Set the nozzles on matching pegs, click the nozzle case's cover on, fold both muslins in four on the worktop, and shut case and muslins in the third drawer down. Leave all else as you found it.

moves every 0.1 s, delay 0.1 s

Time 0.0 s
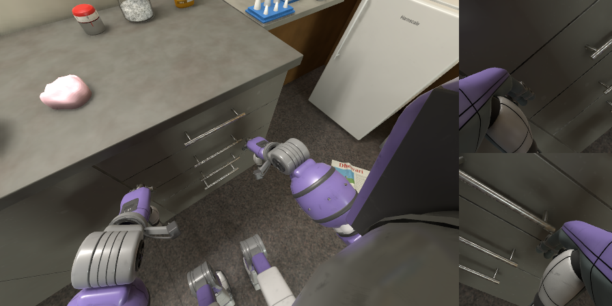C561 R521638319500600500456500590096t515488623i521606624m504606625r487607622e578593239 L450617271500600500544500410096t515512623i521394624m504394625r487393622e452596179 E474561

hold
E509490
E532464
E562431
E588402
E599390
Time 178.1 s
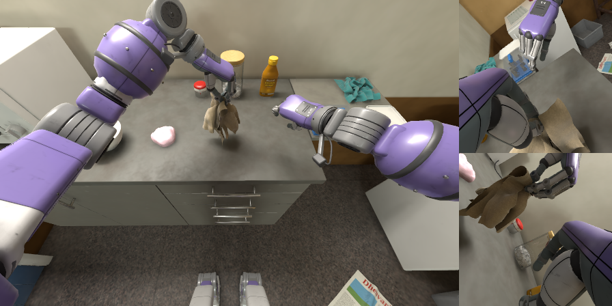C554 R540588345504579561425462554023t515520624i515574625m506543574r490540566e616555258 L493577354500600500400500494000t516451620i517440626m504448623r488450621e431556300 E500554

R485504493514492496500t500499500 L500494501500497500500
R486505493515492496500 L500494502500497500500
R487505493515492496500 L500495502500497500500
R487505493514492496500 L500495501500497500500
R486504493514492496500 L500495501500497500500
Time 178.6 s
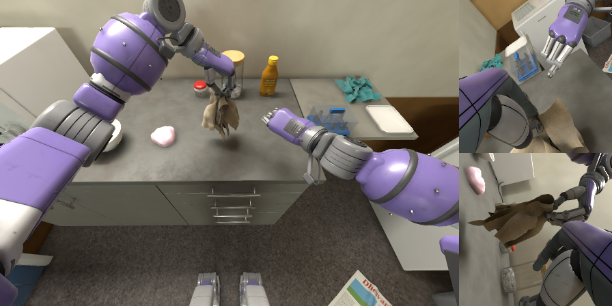C554 R532590342498560580415457530024t515520624i515574625m506543574r490540566e613563252 L493574355500600500401500489000t517451620i517440626m504448623r488450621e431555300 E500554

R486504493514492496500 L500495501500497500500
R486505493515492495500 L500495501
R487505493514492496500 L499495501500498500500
R487505493514492496500 L500494501500497500500
R486505494514492496500 L500494501500497500500
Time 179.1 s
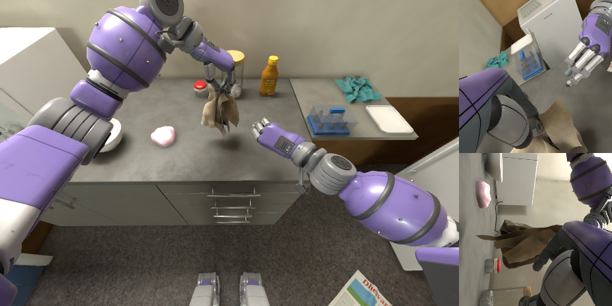C554 R523591338487535593409460503024t515520624i515574625m506543574r490540566e606577243 L493571355500600500401500483000t517451620i517440626m504448623r488450621e430554301 E500554

R486505494514492496500 L500494501500497500500
R486505494515492496500 L500494502500497500500
R487505494515492496500 L500494502500497500500
R487504494514492496500 L500495501500497500500
R487504494514493496500 L500495501500497500500
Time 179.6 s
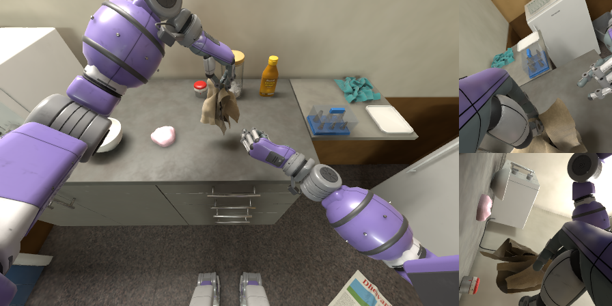C554 R516593335475511596407469479024t515520624i515574625m506543574r490540566e594590235 L493568356500600500402500478000t517451620i517440626m504448623r488450621e430553301 E500554

R490504496511494497500 L500496501
R493503497508496498500 L500497501500499500500
R496501498504498499500
hold
hold
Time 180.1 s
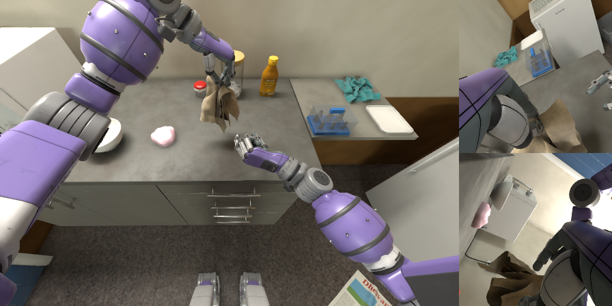C554 R512594333469499595408476470024t515520624i515574625m506543574r490540566e588593232 L493567356500600500403500476000t517451620i517440626m504448623r488450621e430552301 E500554

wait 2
R498500505500499497500i500501500
R497501509502499494500t500499500
R495502514503499491500 L500500500
R493503516503498490500i500501500
R493503518504498489500t500499500
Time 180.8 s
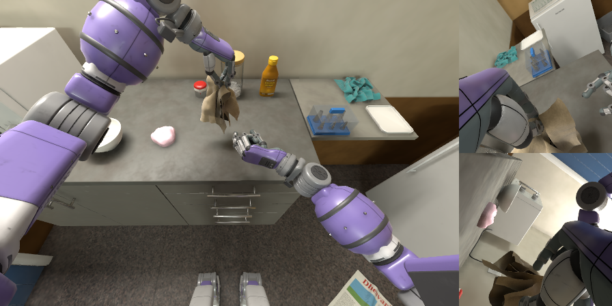C554 R510594337468500595407484468025t515519624i515575625m506543574r490540566e590592238 L493567356500600500403500476000t517451620i517440626m504448623r488450621e430552301 E500554

R492503517504498488500t500499500
R493503517504499488500
R493502517504499489500t500499500
R495502513503499491500
R496501509501499494500
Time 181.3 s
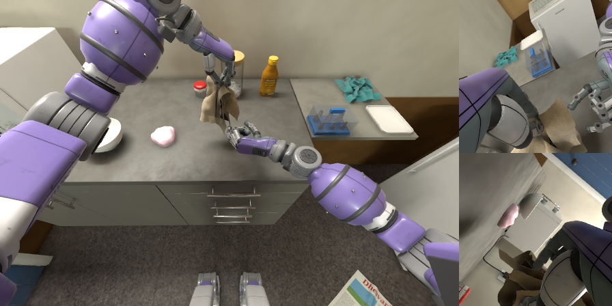C554 R506596347465499594407508465026t515518624i515575625m506543574r490540566e594584256 L493567356500600500403500476000t517451620i517440626m504448623r488450621e430552301 E500554

R498501505500499497500
hold
R500500499
hold
R500499500
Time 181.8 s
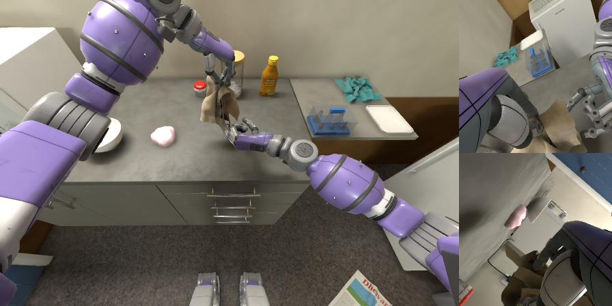C554 R505596349464500593407512464027t515518624i515575625m506543574r490540566e595582259 L493567356500600500403500476000t517451620i517440626m504448623r488450621e430552301 E500554

R498497503
R497494505
R496495507
R496498509
R496500509
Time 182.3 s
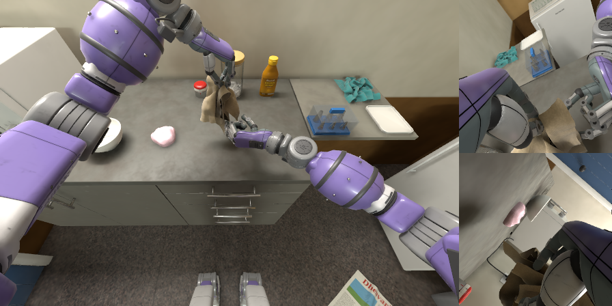C554 R504594351464500593407512464027t515518624i515575625m506543574r490540566e595581262 L493567356500600500403500476000t517451620i517440626m504448623r488450621e430552301 E500554

R497500508
R497500507
R498500507
R498500505
R499500503
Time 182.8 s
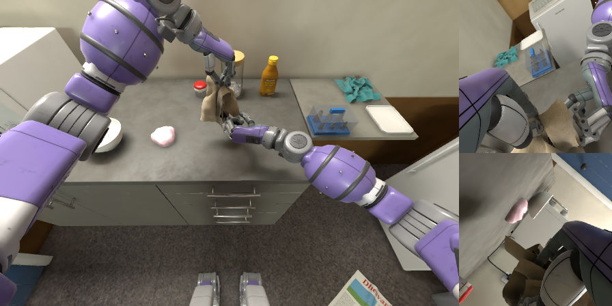C554 R502594355464500593407511464027t515518624i515575625m506543574r490540566e591581265 L493567356500600500403500476000t517451620i517440626m504448623r488450621e430552301 E500554

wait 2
Rt500502500i499498500
Rt501508499i500493499
Rt501502500i500499500
Rt501509499i501492499m500500499r500500499
Rt500500501i500500501m500500501r500500501
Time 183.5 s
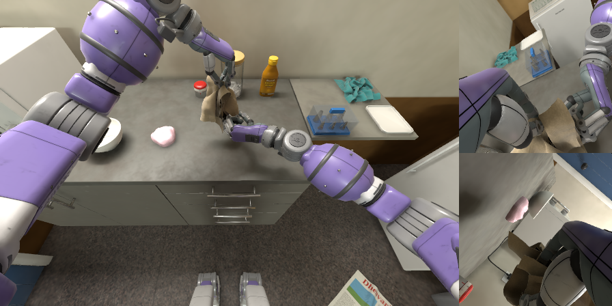C554 R502594356464500593407511464020t515522624i515571625m506543574r490540566e591581265 L493567356500600500403500476000t517451620i517440626m504448623r488450621e430552301 E500554

R499500500t500509498i501491498m500500499r500500499
Rt501520494i502480494m500500497r500500497
Rt502530489i504470489
Rt503525491m500500497r500500497
R499500499m500500497r500500497
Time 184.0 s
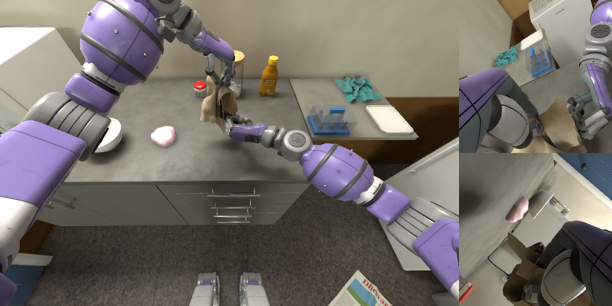C554 R502594356464500593407511464000t516539620i517554621m506543571r490540563e591581265 L493567356500600500403500476000t517451620i517440626m504448623r488450621e430552301 E500554

Rt502518493i503483493m500500497
R499500500i503483493m500500497r500500497
Rt501514495i502486495m500500497r500501497
Rt501518493i502482492m500500497
Rt501515495i501485494m500500497r500501498
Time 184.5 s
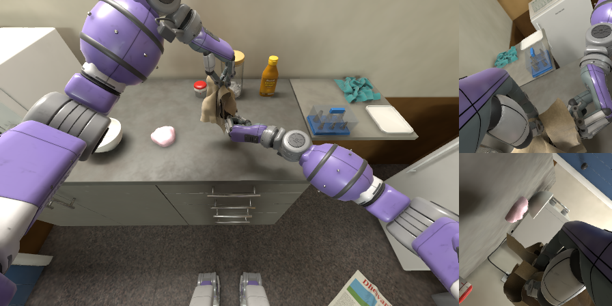C554 R502594355464500593407511464000t516540621i518554623m506543566r490541558e591581266 L493567356500600500403500476000t517451620i517440626m504448623r488450621e430552301 E500554

R499500499t503523490i504477489m500501498r500501498
Rm500501498
Rt503526487i503474486r500501499
R499501500t504527487i504473485m500501499
hold
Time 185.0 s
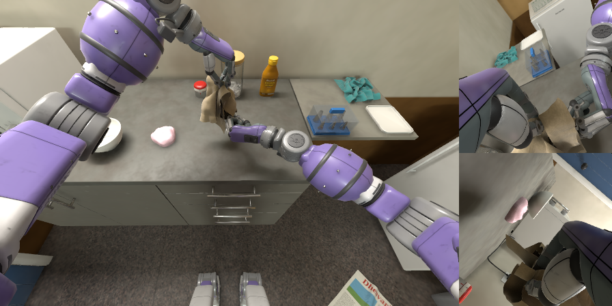C554 R501594355464500593407511464000t515541622i517554624m506545563r490543556e591581266 L493567356500600500403500476000t517451620i517440626m504448623r488450621e430552301 E500554

Rt504527486
Rt504528486i505472484
hold
hold
Ri505471484
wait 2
Lt502480490i502522491m501505498r500499500
Rt505529485 Lt500494497i502513495m500499499r500495501
Lt499511502i503503498m500493501r500490500
Lt498517504i503499499m500491502r500490500
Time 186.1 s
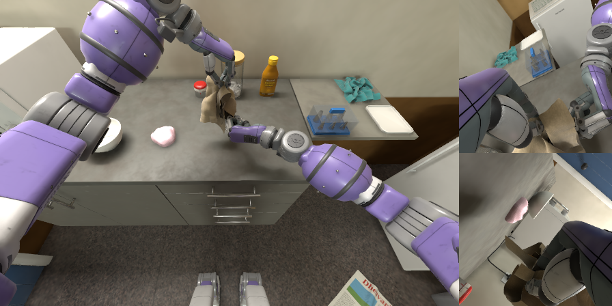C554 R501595355464500593407511464000t515541622i517554624m506545563r490543556e591581266 L493567356500600500403500476000t517451620i518439626m504447623r488447622e430552301 E500554

Lt497519504i503500499m500490502
Lm500495501
Lt500503500i501499500m500499500
Lt500499500
Lt500501500i499497500m500498500r500497500
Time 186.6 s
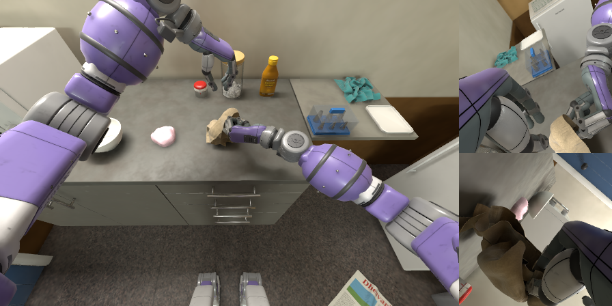C554 R501595355464500593407511464000t515541622i517554624m506545563r490543556e591581266 L493567356500600500403500476016t515469624i522439625m504438625r488438622e430552301 E500554

hold
Lt500505500i500494500m500495500r500494500
hold
hold
hold
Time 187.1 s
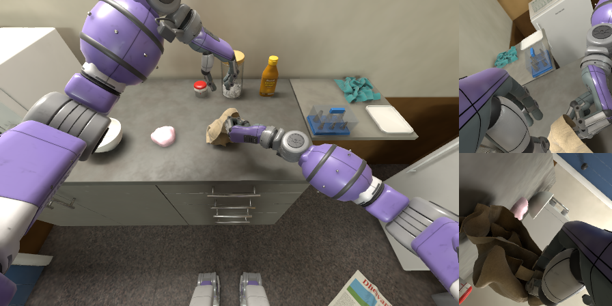C554 R501595355464500593407511464000t515541622i517554624m506545563r490543556e591581266 L493567356500600500403500476025t515473624i521433625m504433625r488432622e430552301 E500554

R500498500498500500500 Lt500504500i500497500m500496500r500497500
R501496499495501500500
R502493498491501500500 L498498500500498500500t500504500i500496500m500496500r500497500
R502491497487502500500 L494496500501496499500i500498500r500498500
R504490497485502500500 L490493499503494499500t500503500i500497500m500497500r500497500
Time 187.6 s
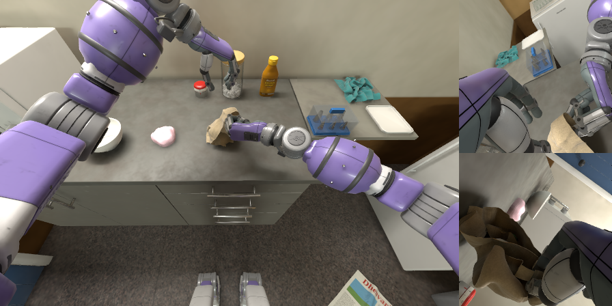C554 R501593355465509593407508464000t515541622i517554624m506545563r490543556e595574270 L492566356500600500403500474033t515477624i521429625m504429625r488429622e430552301 E500554

R506490498484503501500i506471483 L486491499504491500500r500497500
R505492498483502501500 L484490499504490500500t500504500i500496500m500496500r500496500
R505491498483502500500 L484489499504490499500
R505490498483502500500t505529485 L485490499503490498500t501504500i500497500m500497500r500497500
R505490498484503500500 L487492499501491497500
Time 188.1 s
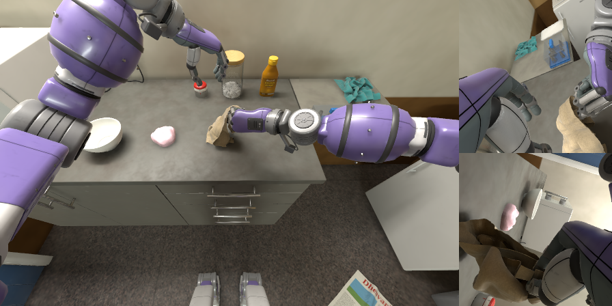C554 R504589353469536588405497468000t514541622i516554624m506545563r490543556e602546284 L485561356501600508409504458042t514481624i521425625m504424625r488424622e422553298 E500554

R504491498484502500500 L489495500499492495500
R503490498484502500500 L492497500497494493500
R504489499484503501500 L494500500496495491500
R504490499485503501500 L494501500496495491500
R504490500486504502500 L494500500495495491500
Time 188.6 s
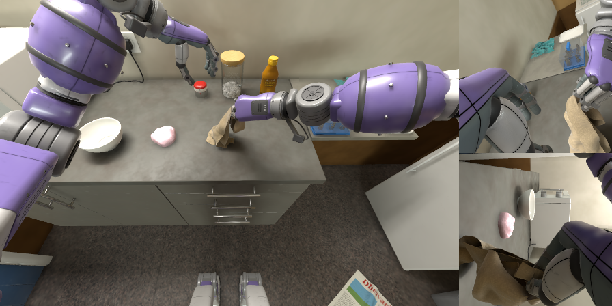C554 R507584351473562574404486477000t514541622i516554624m506545563r490543556e600523289 L480559356514599504417514446045t515483624i521424625m504423625r488423622e417556294 E500554

R502489500486505504500 L494500500496495491500e492505493
R502489500487507505500 L495500500496495491500
R502488501488508506500 L494500500496494491500
R502487501489509507500 L495501499495494491500
R502488501489509507500 L495501499495495491500
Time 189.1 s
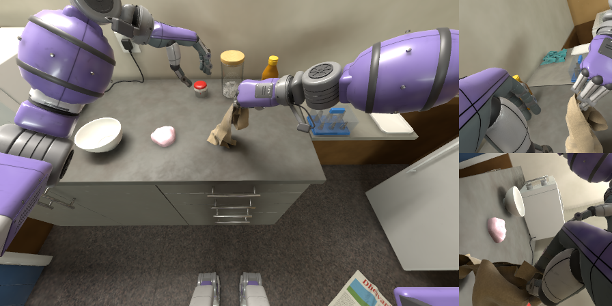C554 R508578351475575561404473494000t514541622i516554624m506545563r490543556e599515289 L478559355530595498426522436045t515483624i521424625m504423625r488423622e413560290 E500554

R502487501489509507500 L494500500496495491500
R502487501489509507500 L494501500496495491500
R502488501489509507500i506471484 L494501500496495491500
R502488501489509507500 L494501500496495492500
R502487502489509507500 L494501500496495491500
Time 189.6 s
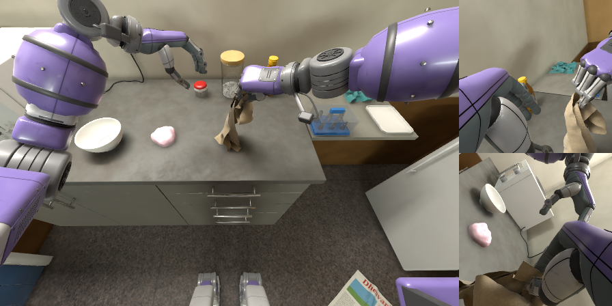C554 R509572351474583549409462517000t514541623i517553624m506545563r490543556e600509287 L475559355546589495437528428045t515483624i521424625m504423625r488423622e411564285 E500554

R502487501489509507500 L495501499495495491500
R502488501489509507500 L494501499495494491500
R502488501489509507500i506471483 L494501499495494491500
R502488501489509507500 L494501500496495491500
R502488501489509507500 L495501500496495491500
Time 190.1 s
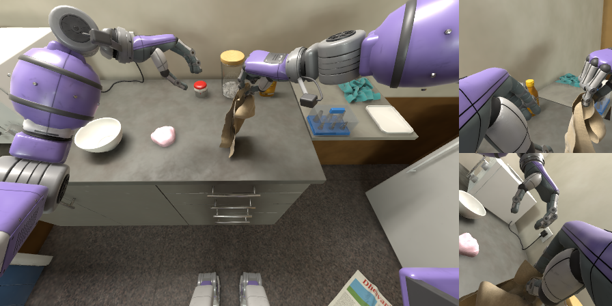C554 R510566351470588537418456538000t514541623i517553624m506545563r490543556e599504286 L473559355559580493448531420045t515483624i521424625m504423625r488423622e410568282 E500554

R502489502489509507500 L495501499496495491500
R502489502489509507500 L495501499496495491500
R502488502490509508500 L495501499496495491500
R501488502491509509500t508527486 L495501499496495491500
R500488503492509510500 L495501499495495491500
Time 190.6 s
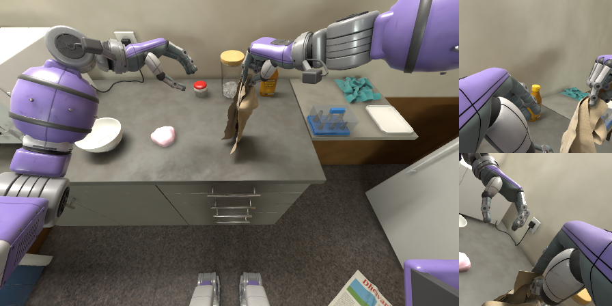C554 R511560352462589524433456560000t511544622i517552624m506545563r490543556e598498284 L471559354573568494462533414045t515483624i521424625m504423625r488423622e409573276 E500554

R499488503493509510500 L495501499495495491500
R499489503493509510500 L495502499496495491500
R499489503493510511500 L495502499496495491500
R499489504493510511500e506508498 L495501499496495491500
R499489504494509511500 L495501499496495491500
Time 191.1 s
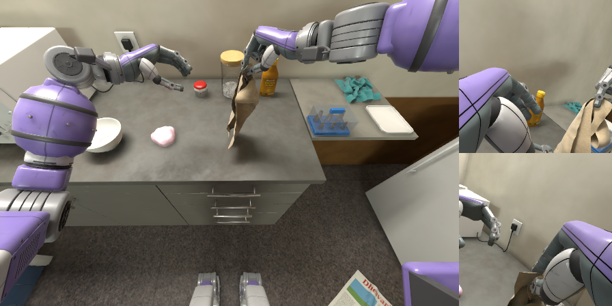C554 R510552353448583520456454577000t511543622i517552624m506545563r490543556e602501282 L468559354585553497477530408045t515483624i521424625m504423625r488423622e409579270 E500554

R499488503494509511500 L495502499496494491500
R499488503493510511500 L495501499495494491500
R498489503493510511500 L495501499495495491500
R498489503493509511500 L495502499496495491500
R499489503493509510500 L495502499496495491500
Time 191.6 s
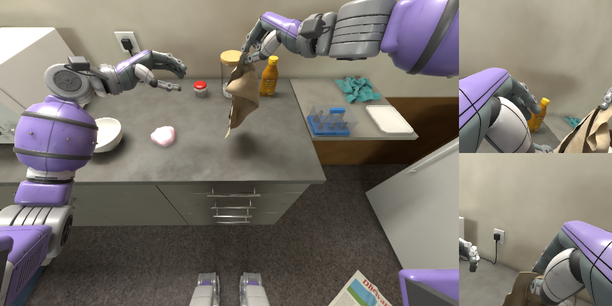C554 R509546355436575520478458588000t511543622i517552624m506545563r490543556e604506282 L466559354592539501490526404045t515483624i521424625m504423625r488423622e409582265 E500554

R499489503493510510500 L496501499496495491500
R498490502494509510500 L496501499496496492500
R499492501496506508500 L497502499497497494500
R500496501498504504500 L498500500499498497500
R500498501499502502500 L499500500499499499500
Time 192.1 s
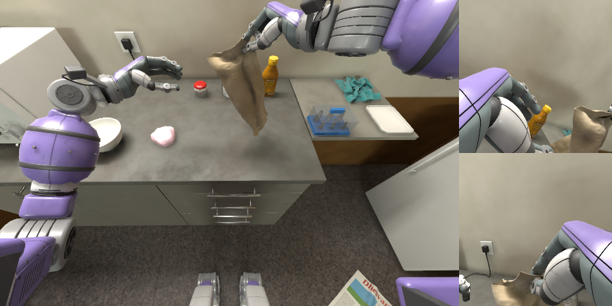C554 R508541356428566522497465594000t511543622i517552624m506545563r490543556e605510282 L464559353596527506501520402045t515483624i521424625m504423625r488423622e411586260 E500554

hold
L500501500500500500500
hold
hold
hold
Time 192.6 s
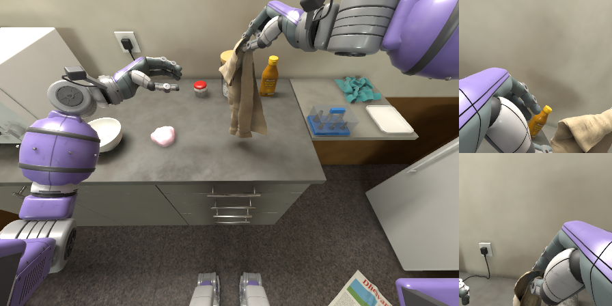C554 R508541356428565523499465594000t511543622i517552624m506545563r490543556e605511282 L464559353596526507502520402045t515483624i521424625m504423625r488423622e411587260 E500554

hold
hold
Li500499500
Lt500504501i499494501m500507497r500502499
Lt500514502i497484502m501521485r500517492
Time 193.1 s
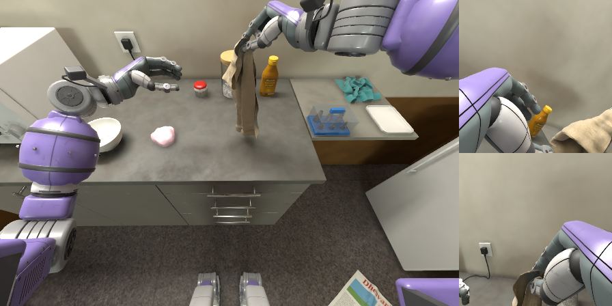C554 R508541356428565523498465594000t511543622i517552624m506545563r490543556e605511282 L464559353596526507502520402046t515484624i521422625m504425625r488423621e411587260 E500554

Lt500523500i495476499m502531465r501533474
Lt500523498i495478497m502524458r502533456
Lt500516497m502511467r501519455
Lm501503487r501505475
Lm500501494r501501491
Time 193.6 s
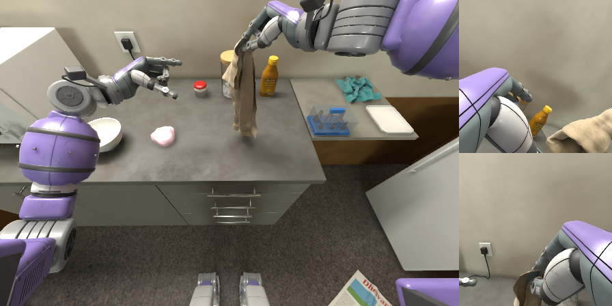C554 R508541356428565523498465594000t511543622i517552624m506545563r490543556e605511282 L464559353596526507502520402071t515511623i515394624m506456578r489460573e411587260 E500554

Lm500500497r501499496
hold
Lr500499497
hold
hold
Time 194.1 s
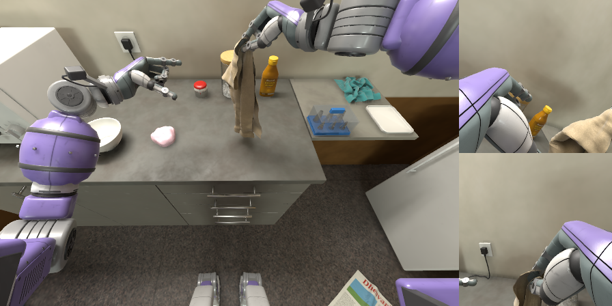C554 R508541356428565523498465594000t511543622i517552624m506545563r490543556e605511282 L464559353596526507502520402073t515513623i515394624m506456575r490459566e411587260 E500554

hold
hold
hold
hold
hold
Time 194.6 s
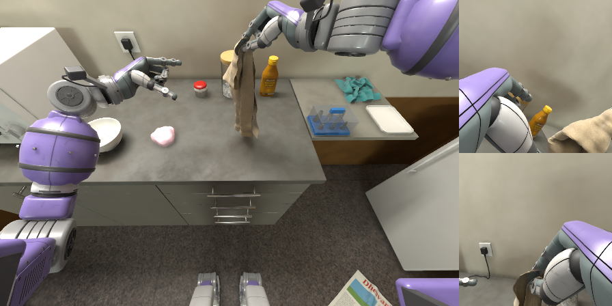C554 R508541356428565523498465594000t511543622i517552624m506545563r490543556e605511282 L464559353596526507502520402073t515513623i515394624m506456575r490460566e411587260 E500554

hold
hold
hold
hold
hold
